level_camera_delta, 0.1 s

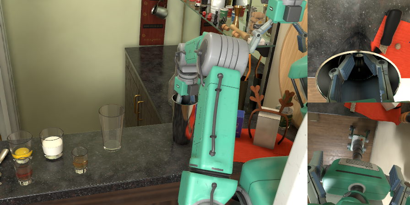R 324 327 872, 0 100 0, 99 0 13, 116. L 136 652 1103, 0 100 0, 89 0 45, 23. Base. Camera 772, 2 49 87, 100 -4 0

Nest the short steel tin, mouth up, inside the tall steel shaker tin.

R500500500500500500500 L499515500500500500507 B500500500
